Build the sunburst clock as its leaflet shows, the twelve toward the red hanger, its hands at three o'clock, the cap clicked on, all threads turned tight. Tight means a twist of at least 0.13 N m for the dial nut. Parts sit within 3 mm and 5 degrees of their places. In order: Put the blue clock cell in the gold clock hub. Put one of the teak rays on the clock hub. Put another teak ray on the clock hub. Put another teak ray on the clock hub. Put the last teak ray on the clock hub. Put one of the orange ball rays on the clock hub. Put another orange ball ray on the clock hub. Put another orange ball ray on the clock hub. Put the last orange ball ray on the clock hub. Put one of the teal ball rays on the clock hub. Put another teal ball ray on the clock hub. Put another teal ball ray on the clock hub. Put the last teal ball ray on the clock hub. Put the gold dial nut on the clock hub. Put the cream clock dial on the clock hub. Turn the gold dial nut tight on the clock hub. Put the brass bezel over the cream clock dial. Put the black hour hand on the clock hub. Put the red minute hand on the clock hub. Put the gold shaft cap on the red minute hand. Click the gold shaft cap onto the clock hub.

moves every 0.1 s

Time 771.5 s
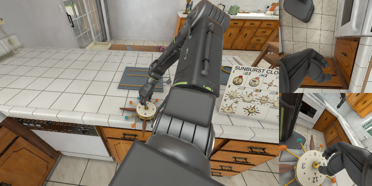C543 R507623366501600502430502429028t512519604i520559605m505560606r492534555l482533550e543521345 L343609111436544437467410471021t510482604i517453605m500444607r492466551l482469546e430547121 E438543

R501486499500521500500
R501486499500520500500
R502489499500517500500
R502491500499514500500
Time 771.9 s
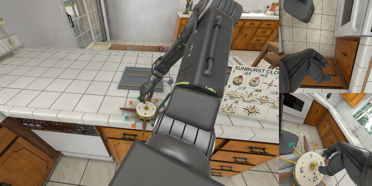C543 R507619365501600502416502447028t512519604i520559605m505560606r492534555l482533550e545516341 L343609111436544437467410471021t510482604i517453605m500444607r492466551l482469546e430547121 E438543

hold
hold
hold
hold
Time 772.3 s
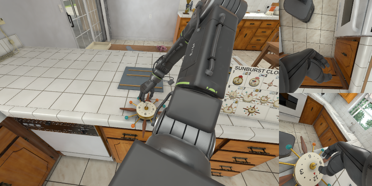C543 R507618366501600501412501453028t512519604i520559605m505560606r492534555l482533550e545515340 L343609111436544437467410471021t510482604i517453605m500444607r492466551l482469546e430547121 E438543

hold
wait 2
R502490510500505500500 L507492491
R504479522500511500500e496490495 L514483481
R507466537501518501500e495486492 L524471467
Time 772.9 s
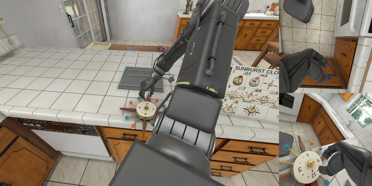C543 R508614370502600500409502459028t512519604i520559605m505560606r492534555l482533550e545513339 L345606108435544438467410471021t510482604i517453605m500444607r492466551l482469546e432543121 E438543

R509457547500524501500 L531463457
R510451554500527501500 L536458451
R510448558500528501500 L538456448
R510447559501528500500 L538455447
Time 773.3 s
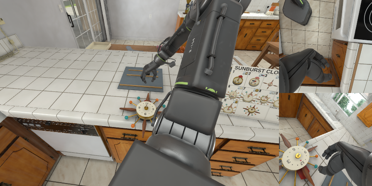C543 R510598387501600500401501487028t512519604i520559605m505560606r492534555l482533550e542509337 L356593092435544438467410471021t510482604i517453605m500444607r492466551l482469546e441527121 E438543

R509447559501529500500 L538455447
R509447559501529500500 L537456448
R509447559501529501500 L537457448
R509447558501528501500 L537457448
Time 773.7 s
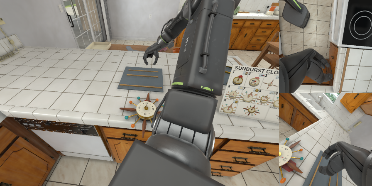C543 R512583404501600500401501516028t512519604i520559605m505560606r492534555l482533550e537507338 L366580078435544438467410471021t510482604i517453605m500444607r492466551l482469546e453521120 E438543

R509449556501528501500 L536458451
R508457548501524501500 L530464458
R506467537501519500500 L524473468
R504480523 L514483480
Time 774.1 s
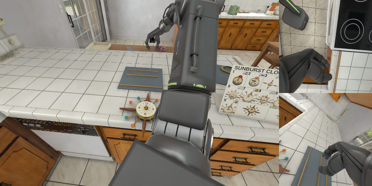C543 R514568420500600500409500542028t512519604i520559605m505560606r492534555l482533550e532510341 L377568063435544438467410471021t510482604i517453605m500444607r492466551l482469546e460521118 E438543

R502490512501506500500
L503497496
hold
hold
hold
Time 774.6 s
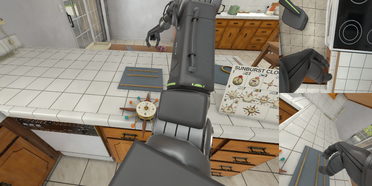C543 R515566424500600501412500547028t512519604i520559605m505560606r492534555l482533550e531511342 L379566061435544438467410471021t510482604i517453605m500444607r492466551l482469546e461521118 E438543

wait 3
L500500500
hold
L500500500
hold
hold
B499499500
B497497498
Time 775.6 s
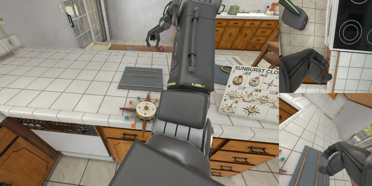C543 R515566424500600501412500547028t512519604i520559605m505560606r492534555l482533550e531511342 L378566061436544437467410471021t510482604i517453605m500444607r492466551l482469546e461521118 E438543

B493494496
B490490495
R504500500 B486486493
B482482491
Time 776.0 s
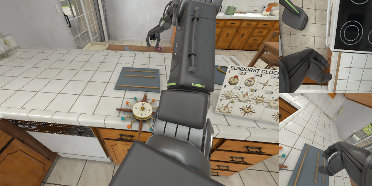C543 R515566423500600501412500547028t512519604i520559605m505560606r492534555l482533550e532511343 L379567061436544438467410471021t510482604i517453605m500444607r492466551l482469546e462521118 E438543

B479479489
B476477487
B473474486
B469471484
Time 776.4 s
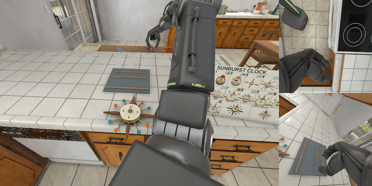C543 R515566423500600501412500547028t512519604i520559605m505560606r492534555l482533550e532511342 L379566061436544438467410471021t510482604i517453605m500444607r492466551l482469546e462521118 E438543

B466468483
B464465481
B461462480
B458460478
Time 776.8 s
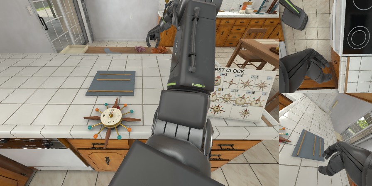C543 R515566423500600501412500547028t512519604i520559605m505560606r492534555l482533550e536511343 L379567061436544438467410471021t510482604i517453605m500444607r492466551l482469546e464521120 E438543

B456458477
B455456477
B453455476
B450453474
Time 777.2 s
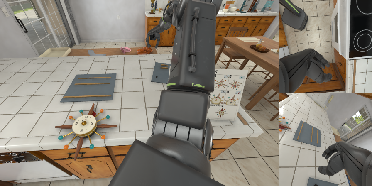C543 R515566423500600501412500547028t512519604i520559605m505560606r492534555l482533550e532511342 L379566061436544437467410471021t510482604i517453605m500444607r492466551l482469546e462521118 E438543

B449452474
B448451474
B447450473
B446449472
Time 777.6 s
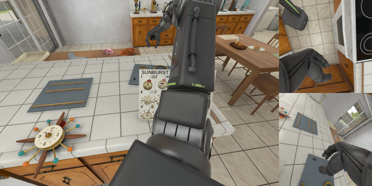C543 R515566423500600501412500547028t512519604i520559605m505560606r492534555l482533550e531511342 L378566061436544437467410471021t510482604i517453605m500444607r492466551l482469546e461521118 E438543

B446449472
B446449472
B446449472
B446449472
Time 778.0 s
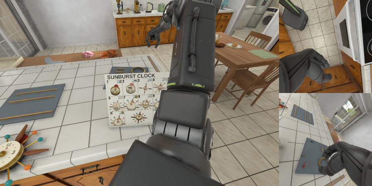C543 R515566423500600501412500547028t512519604i520559605m505560606r492534555l482533550e531511342 L378566061436544437467410471021t510482604i517453605m500444607r492466551l482469546e461521118 E438543

B446449473
B447450473
B448451473
B450452474
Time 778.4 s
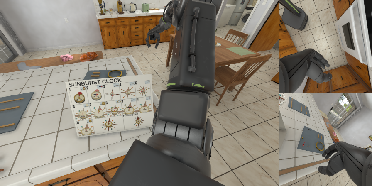C543 R515566423500600501412500547028t512519604i520559605m505560606r492534555l482533550e531511342 L378566061436544437467410471021t510482604i517453605m500444607r492466551l482469546e461521118 E438543

B452454475
B453456476
B455457477
B457459478
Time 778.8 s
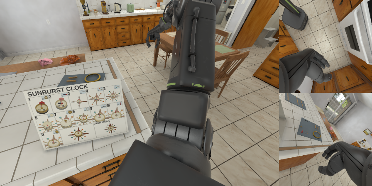C543 R515566423500600501412500547028t512519604i520559605m505560606r492534555l482533550e531511342 L378566061436544437467410471021t510482604i517453605m500444607r492466551l482469546e461521118 E438543

R500499499 B460462479
B462464481
B465466482
B468469483
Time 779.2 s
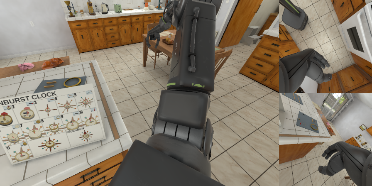C543 R514566423500600501412500547028t512519604i520559605m505560606r492534555l482533550e531511342 L378566061435544437467410471021t510482604i517453605m500444607r492466551l482469546e461521118 E438543

B471472485
B474475487
B477478488
B481481490
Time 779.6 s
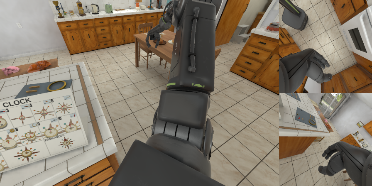C543 R514566423500600501412500547028t512519604i520559605m505560606r492534555l482533550e531511342 L378566061435544437467410471021t510482604i517453605m500444607r492466551l482469546e461521118 E438543

B485485492
B488488494
B491491495
B495495497
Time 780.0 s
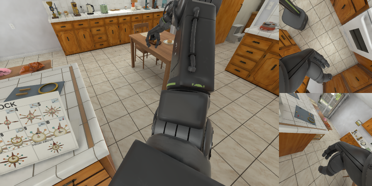C543 R514566423500600501412500547028t512519604i520559605m505560606r492534555l482533550e531511342 L378566061435544437467410471021t510482604i517453605m500444607r492466551l482469546e461521118 E438543

B498498500
B499496503
B499490508
B499482513
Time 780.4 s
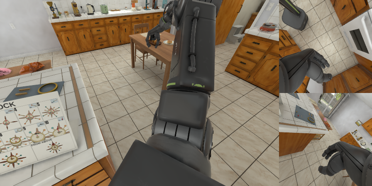C543 R515565424500600501412500547028t512519604i520559605m505560606r492534555l482533550e532511343 L379567061436544438467410471021t510482604i517453605m500444607r492466551l482469546e462521119 E438543

B499475518
B498469523
B498463527
B498458531
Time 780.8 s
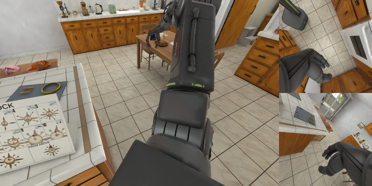C543 R515566424500600501412500547028t512519604i520559605m505560606r492534555l482533550e531512343 L379566061436544437467410471021t510482604i517453605m500444607r492466551l482469546e461520118 E438543

B498453535
B498448539
B498444542
B498440544
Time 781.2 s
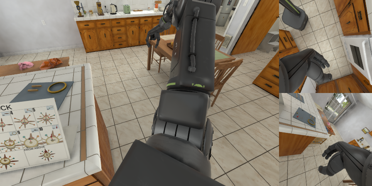C543 R515566424500600501412500547028t512519604i520559605m505560606r492534555l482533550e532511343 L378567061436544438467410471021t510482604i517453605m500444607r492466551l482469546e461521119 E438543

B498437546
B498435548
B497433550
B497432550
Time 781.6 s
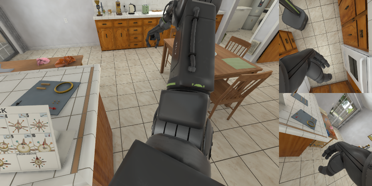C543 R514566423500600501412500547028t512519604i520559605m505560606r492534555l482533550e531511343 L378566061435544438467410471021t510482604i517453605m500444607r492466551l482469546e461521118 E438543

B498433550
B498433550
B498434549
B498436548
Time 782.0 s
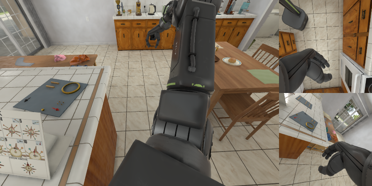C543 R514566423500600501412500547028t512519604i520559605m505560606r492534555l482533550e531511342 L378566061435544438467410471021t510482604i517453605m500444607r492466551l482469546e461521118 E438543

B498439546
B498442543
B498446540
B498450537
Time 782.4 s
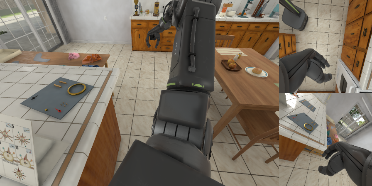C543 R514566423500600501412500547028t512519604i520559605m505560606r492534555l482533550e531511342 L378566061435544437467410471021t510482604i517453605m500444607r492466551l482469546e461521118 E438543

B498455533
B498460529
B498466525
B498473521
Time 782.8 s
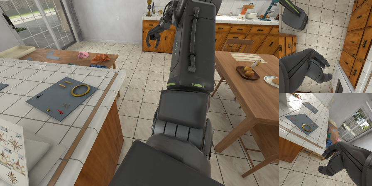C543 R514566423500600500412500547028t512519604i520559605m505560606r492534555l482533550e531511342 L378566061435544437467410471021t510482604i517453605m500444607r492466551l482469546e461521117 E438543

B498479516
B499485511
B500492505
B501496500
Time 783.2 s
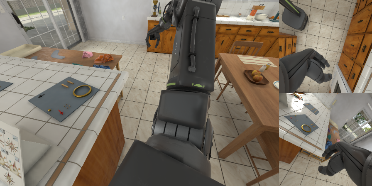C543 R514566423500600501412500547028t512519604i520559605m505560606r492534555l482533550e531511342 L378566061435544437467410471021t510482604i517453605m500444607r492466551l482469546e461521117 E438543

B504493493
B508484485
B512475477
B516466471
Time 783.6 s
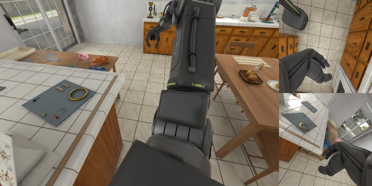C542 R515565424500600501412500547028t512519604i520559605m505560606r492534555l482533550e532512345 L379568062436545438467410470021t510482604i517453605m500444607r492466551l482469546e462521121 E438543

B520459464
B523452458
B524447453
B526443450
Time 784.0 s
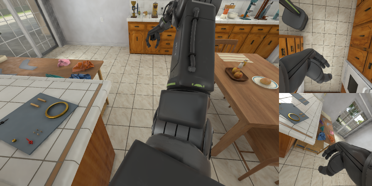C543 R515566424500600501412500547028t512519604i520559605m505560606r492534555l482533550e532511343 L379566061436544438467410471021t510482604i517453605m500444607r492466551l482469546e462521118 E438543

B527440447
B528438446
B528437445
B528438446
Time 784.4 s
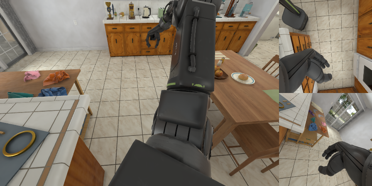C543 R515566423500600501412500547028t512519604i520559605m505560606r492534555l482533550e532511343 L378566061436544438467410471021t510482604i517453605m500444607r492466551l482469546e462521118 E438543

B527441448
B526444451
B524449455
B521455461
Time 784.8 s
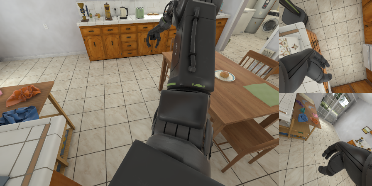C543 R515566423500600500412500547028t512519604i520559605m505560606r492534555l482533550e532511341 L379566061436544437467410471021t510482604i517453605m500444607r492466551l482469546e462521117 E438543

B518462467
B515469473
L500502496 B511478480
B507487488
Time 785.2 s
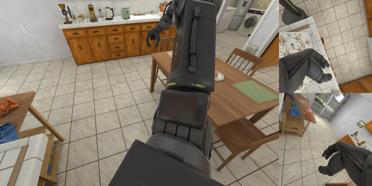C543 R515567423500600500412500547028t512519604i520559605m505560606r492534555l482533550e531511340 L378566061436544437467410471021t510482604i517453605m500444607r492466551l482469546e461521116 E438543

hold
hold
hold
hold
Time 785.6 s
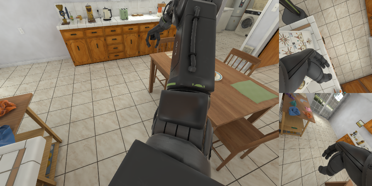C543 R515566423500600501412500547028t512519604i520559605m505560606r492534555l482533550e531511342 L378567061436544438467410471021t510482604i517453605m500444607r492466551l482469546e461521118 E438543

hold
hold
hold
hold
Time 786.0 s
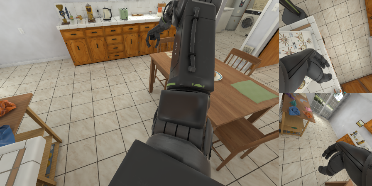C543 R515566423500600501412500547028t512519604i520559605m505560606r492534555l482533550e531511342 L378566061436544437467410471021t510482604i517453605m500444607r492466551l482469546e461521118 E438543

hold
hold
R501504499e500504500 L501504499e500504500
R501510500e500510500 L501510500e500510500
